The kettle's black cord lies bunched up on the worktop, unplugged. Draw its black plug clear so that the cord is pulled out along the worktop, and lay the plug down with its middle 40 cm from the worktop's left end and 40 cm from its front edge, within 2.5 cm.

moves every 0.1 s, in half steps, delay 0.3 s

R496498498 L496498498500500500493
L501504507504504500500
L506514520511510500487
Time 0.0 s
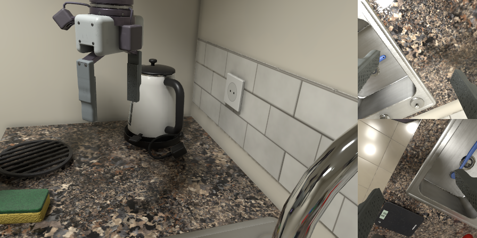C523 R452530249500600500545500590104e401458215 L475546365500600500545500590104e420460393

L513526534520516500500
L519532541526518500490
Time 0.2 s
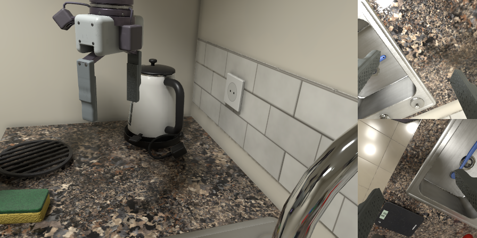C523 R452530249500600500545500590104e401458215 L475546365500600500545500589099e420460393

L523536547530522500500
R496500498 L525538552530524500490
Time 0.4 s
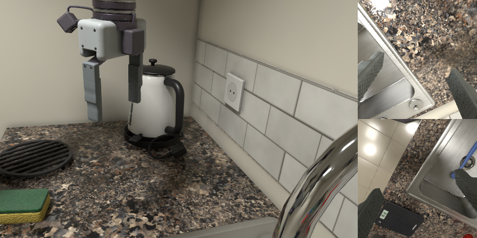C523 R452530249500600500545500590104e401458216 L476548368500600505549496587089e422460392

L524540554530524500500
L524538554531524498490
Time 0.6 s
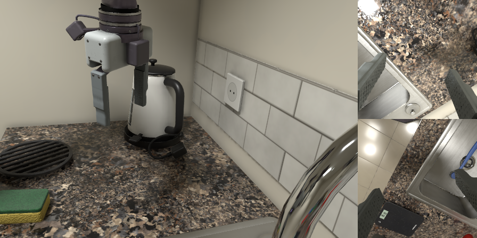C523 R452530249500600500545500590104e401458216 L478551373500599514554488583082e425459389

L527536553531524498500
L528536551530526500490
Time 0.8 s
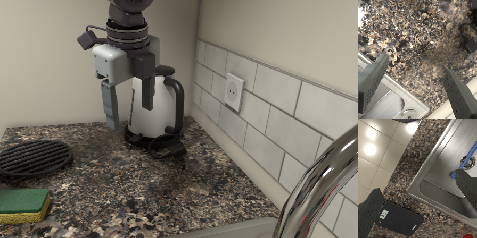C523 R452530249500600500545500590104e401458216 L481556378501597525561480576075e430459386

L528536550530524500500
L528536551531524498490
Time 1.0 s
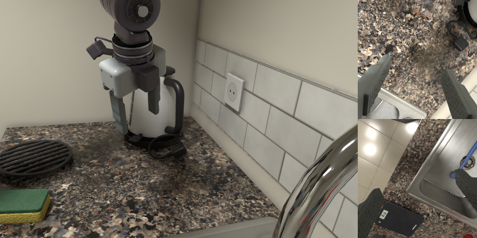C523 R452530249500600500545500590104e401458215 L484560384504594535568472568067e434460383

L528536551531524498500e552536481
L528536551531526498500e552548492
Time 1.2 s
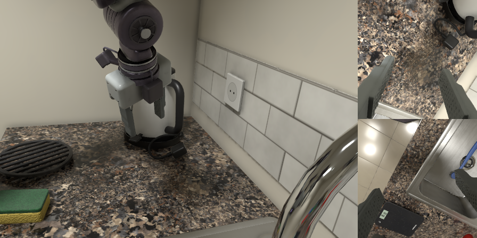C523 R452530249500600500545500590104e401458215 L487564389506590544573466559060e439462381

L530542557530524500500e553556495
L531554564530524500500
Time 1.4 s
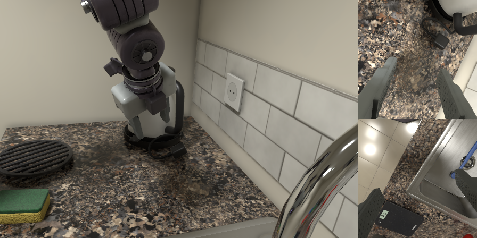C523 R452530249500600500545500590104e401458215 L490568394511584553578460548053e444464378

L529558567526520500500
L526558564521516498500
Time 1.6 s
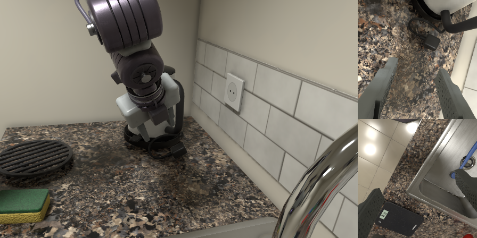C523 R452530249500600500545500590104e401458215 L494572399516578561582455536053e449468377

L520548555514512497500
L512542542510508498500
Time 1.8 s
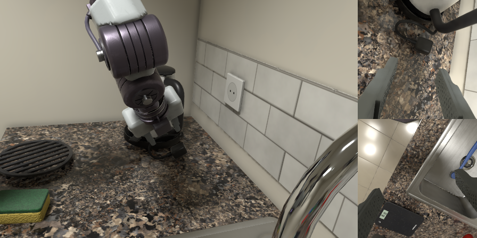C523 R452530249500600500545500590104e401458215 L497578406520571567585453525053e454474377

L507524525505504498500
L501510512
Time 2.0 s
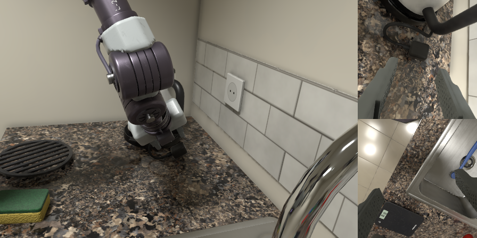C523 R452530249500600500545500590104e401458215 L500584413524567570586451518053e458481377

L500498500
hold
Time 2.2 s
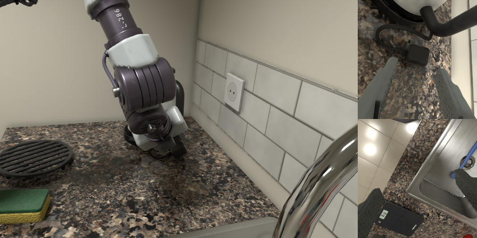C523 R452530249500600500545500590104e401458215 L501588417525565572586451514053e460485378

hold
hold
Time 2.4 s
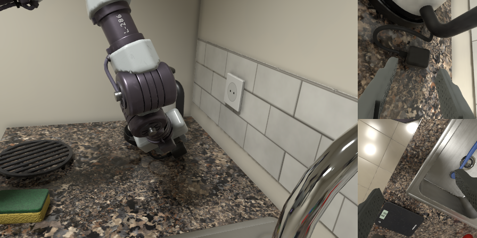C523 R452530249500600500544500590104e401458215 L502588418526564572586450514053e460487378

hold
L496496498
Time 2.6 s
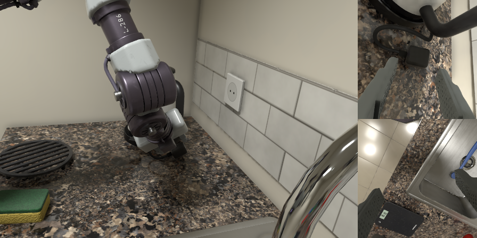C523 R452530249500600500545500590104e401458215 L502588418526564572586450514053e460487378

L495496498
hold
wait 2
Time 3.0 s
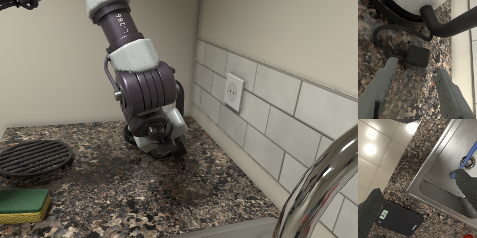C523 R452530249500600500545500590104e401458215 L502588417526565572586450514053e460487379

L508512512
L516528522
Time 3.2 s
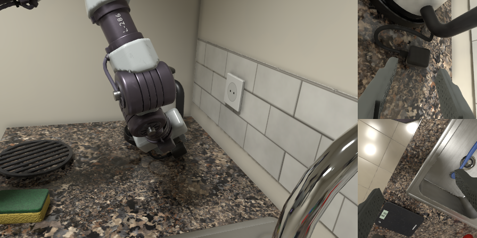C523 R452530249500600500545500590104e401458215 L501588417526565572586450514053e460487379

L518534528
L515530526498500499500
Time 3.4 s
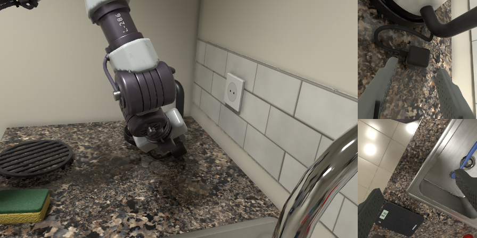C523 R452530249500600500545500590104e401458215 L502588417526564572586450514053e460487378

L509522524
L504518521
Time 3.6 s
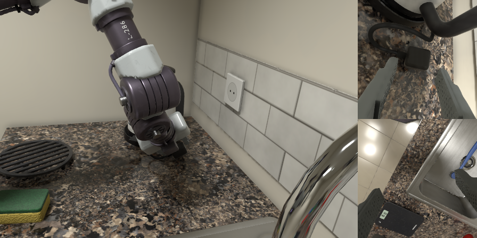C523 R452530249500600500545500590104e401458215 L504592420526564572586450514053e461490379

L500508511500500500500
L498500504
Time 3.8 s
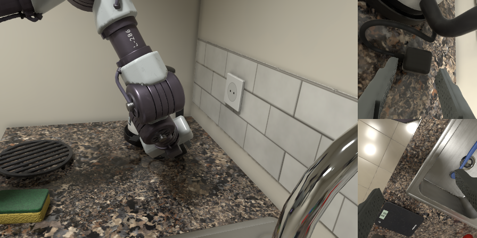C523 R452530249500600500545500590104e401458215 L506595423526565572586450514053e462493380

L498498499
L498498499500500500471
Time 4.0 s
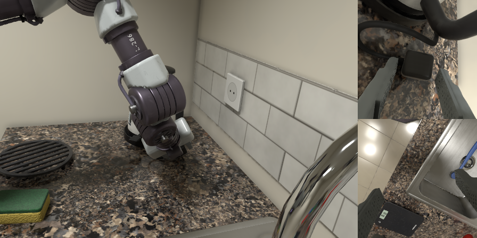C523 R452530249500600500545500590104e401458215 L506597425526565572586450514053e462495381

hold
hold
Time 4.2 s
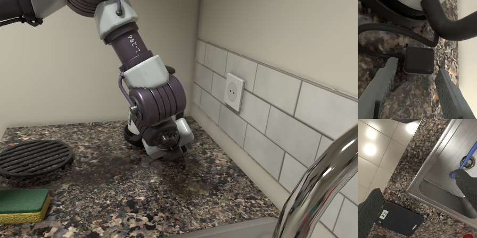C523 R452530249500600500545500590104e401458215 L506597425526565572586451514053e462495382

hold
hold
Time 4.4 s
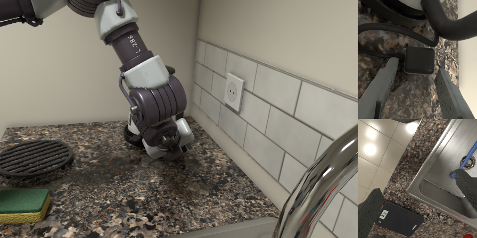C523 R452530249500600500545500590104e401458215 L506597425525565572586451514048e462495382

hold
hold
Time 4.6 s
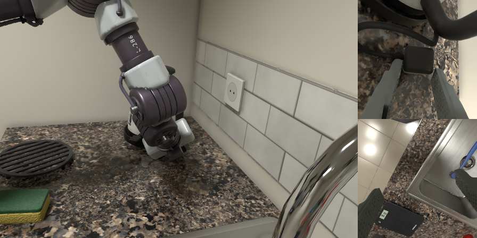C523 R452530249500600500545500590104e401458215 L506597425525565571586451514040e462495382

hold
hold
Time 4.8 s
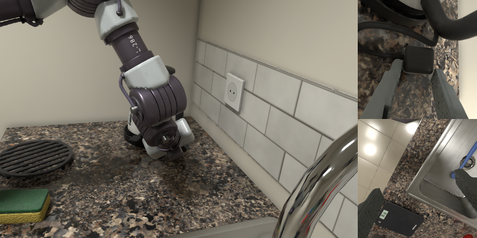C523 R452530249500600500545500590104e401458215 L506597425525565571586451514040e462495382

hold
L492488488498510505500
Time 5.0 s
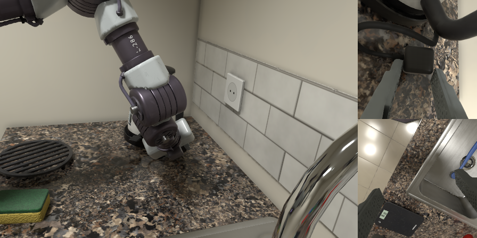C523 R452530249500600500545500590104e401458215 L506597425525565571586451514040e462495382

L489480475495522511500
L488480468493530516500
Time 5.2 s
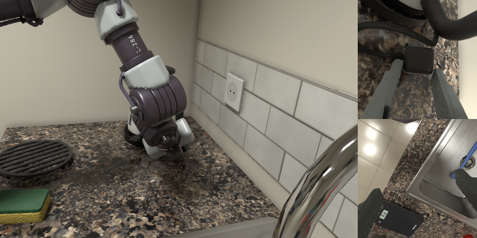C523 R452530249500600500545500590104e401458215 L506597425525565571586451514039e462495382

L488486467494532519500e475466513
L491492466493534521500e478470510
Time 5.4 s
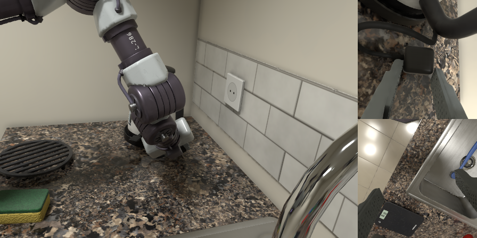C523 R452530249500600500545500590104e401458215 L506596424527567570588453511039e461494382

L491494466491534520500e477474512
L493494466492532518500
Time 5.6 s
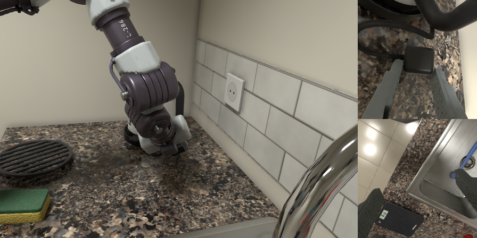C523 R452530249500600500545500590104e401458215 L505595421530570565591459502039e458490385

L491494466492532518500
L491496466492534518500
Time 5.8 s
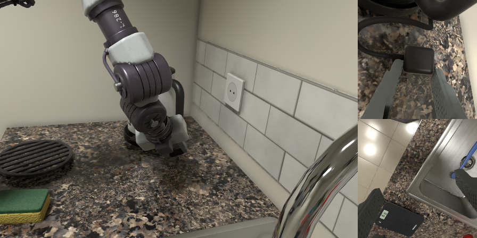C523 R452530249500600500545500590104e401458215 L504594417533575558594467490039e454485386

L489496465491534520500
L490496467491534520500
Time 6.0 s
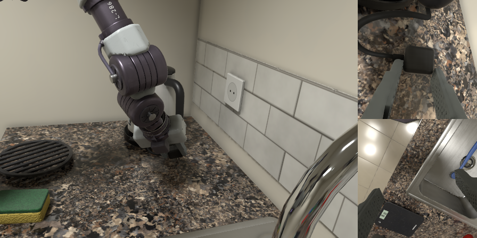C523 R452530249500600500545500590104e401458215 L504594414534578553594471482039e452484387

L491496466492534518500
L489496465492534518500
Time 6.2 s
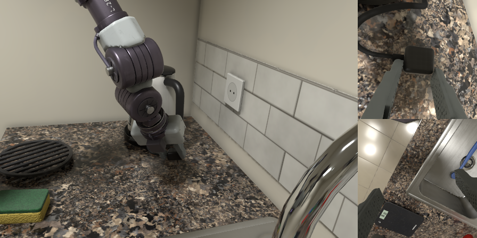C523 R452530249500600500545500590104e401458215 L503594411534582547593477472039e450482389

L489496465494532519500
L490496467493532521500
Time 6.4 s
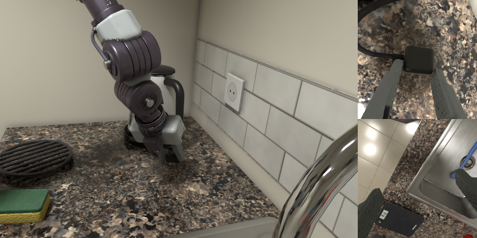C523 R452530249500600500544500590104e401458215 L502594407533585540590483461039e447480390

L491498466491534520500
L490498467491534520500
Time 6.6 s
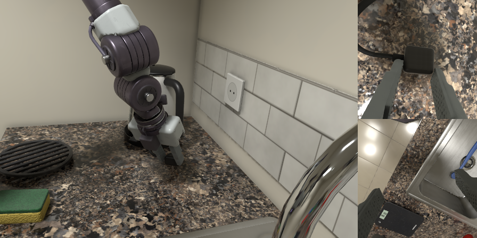C523 R452530249500600500545500590104e401458215 L502594404532588534586487451039e445479391

L488498467492534518500e505494489
L490496467492532518500
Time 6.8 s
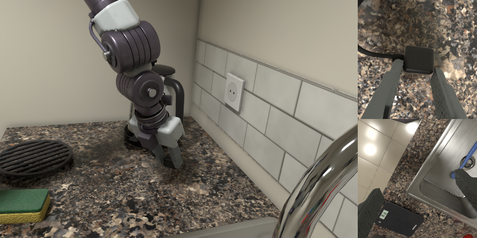C523 R452530249500600500545500590104e401458215 L501594401529592528581492442039e445477391

L489498465492532518500
L489498465491534520500
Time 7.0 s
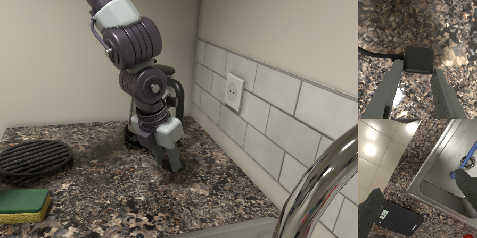C523 R452530249500600500545500590104e401458215 L500594397525594522573496432039e444477391

L488498467491534520500
L490498467492534518500
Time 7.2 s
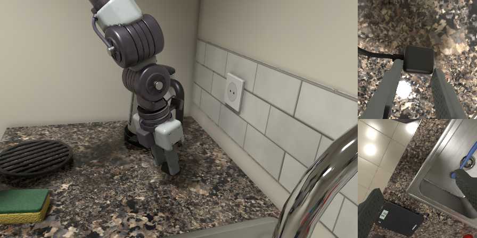C523 R452530249500600500544500590104e401458215 L500594394522596516566498425039e445476389

L490498467492534518500
L491498466494534519500
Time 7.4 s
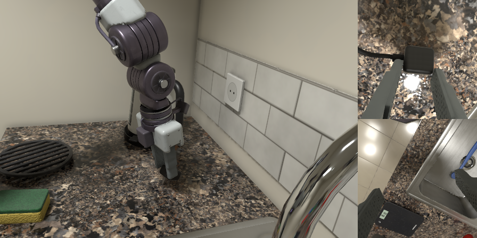C523 R452530249500600500545500590104e401458215 L499594391516598511556500417039e445475388

L490498467494532519500
L491498466492532518500
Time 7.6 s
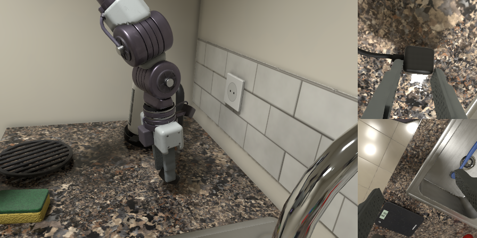C523 R452530249500600500545500590104e401458215 L498594387511599507545501411039e447475387

L491496470492530518500
L492496474494524515500
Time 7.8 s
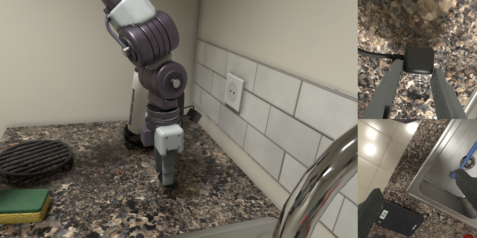C523 R452530249500600500545500590104e401458215 L497594384504600504534502406039e449475384

L491498481495518511500
L495496487
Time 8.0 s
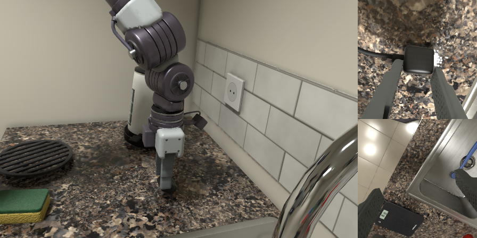C523 R452530249500600500545500590104e401458215 L497594381498600501523501403039e451476382

L495496491497504501500
hold
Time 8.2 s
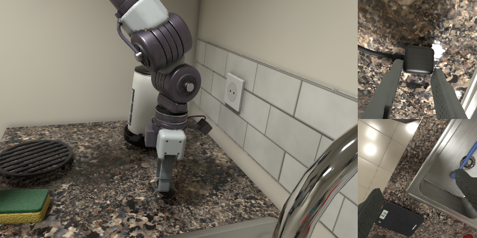C523 R452530249500600500545500590104e401458215 L496595379493600499516501401039e454476379

hold
hold
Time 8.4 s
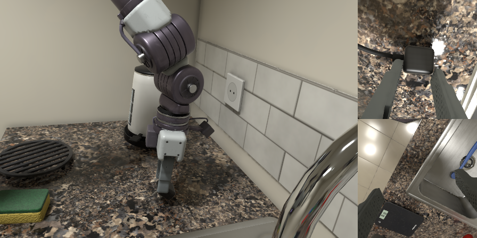C523 R452530249500600500544500590104e401458215 L496594379491600499513500401039e455476378

R496500498 L500490511502492505500
L501484527502486510500
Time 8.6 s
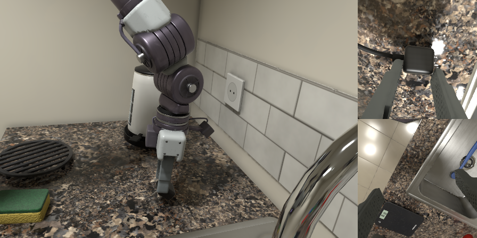C523 R452530249500600500545500590104e401458215 L496594379491600499512500401039e455476378

L505488537505482513500
L503498543505480513500
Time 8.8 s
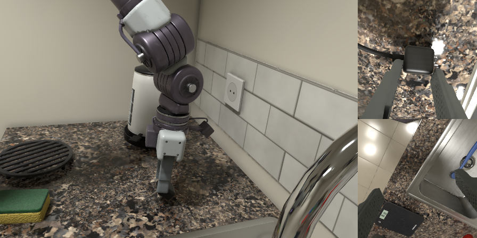C523 R452530249500600500545500590104e401458215 L496594379491600499512500401039e455476378

L502504540505482513500
L502504536504486511500
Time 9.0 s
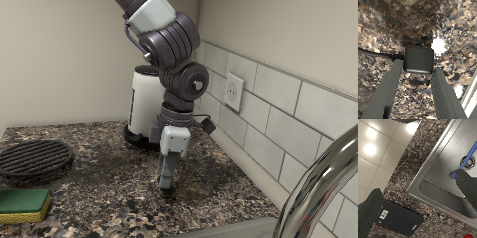C523 R452530249500600500545500590104e401458215 L497593382487599499518501402039e456477377

L502504525505490509500
R495498498 L500504520504492506500
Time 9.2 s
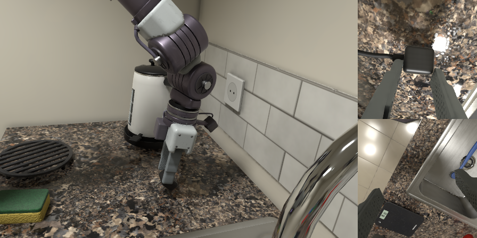C523 R452530249500600500545500590104e401458215 L497593386481598500524504403039e458480376

L500502515502494505500
L499502513502494505500
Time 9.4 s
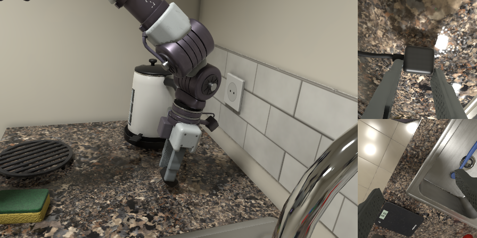C523 R452530249500600500544500590104e401458215 L498594389478597500528507404039e460482375

hold
L497500501
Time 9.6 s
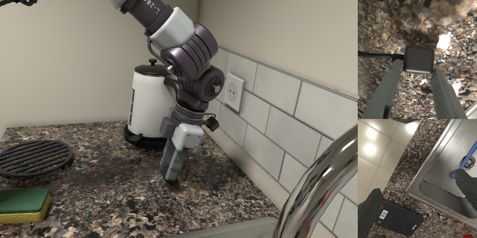C523 R452530249500600500544500590104e401458215 L498595391475597501531508405039e462485374

hold
hold
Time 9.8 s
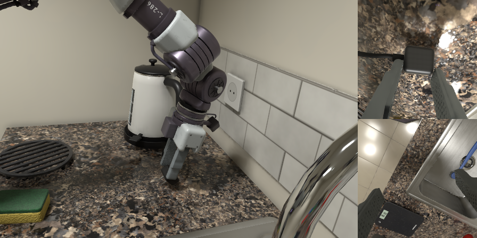C523 R452530249500600500545500590104e401458215 L498595392473596501532510406039e463486374

L496496498500500500521
hold
L497498501
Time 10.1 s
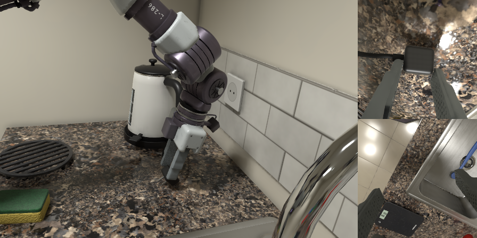C523 R452530249500600500545500590104e401458215 L498595393473596501532510406039e463487373

hold
hold
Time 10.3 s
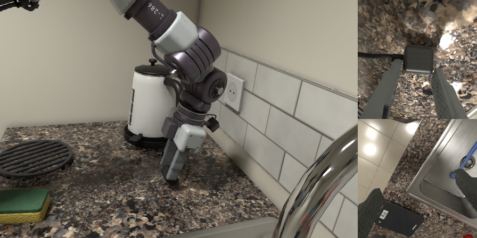C523 R452530249500600500545500590104e401458215 L498595393473596501532510406043e463487373

hold
L499484497501500498500
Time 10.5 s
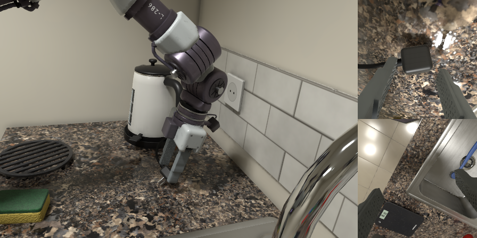C523 R452530249500600500545500590104e401458215 L498595393473596501532510406059e463487373

L505462498499500497500
L512440499499500493500
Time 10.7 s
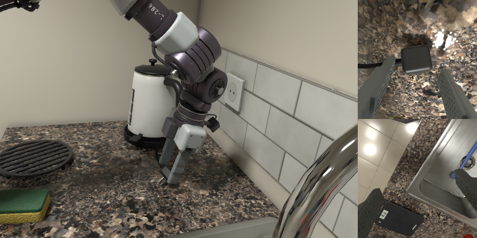C523 R452530249500600500545500590104e401458215 L498595393473596501532510406060e463487373

L514428502499500488500
L515422505500500480500
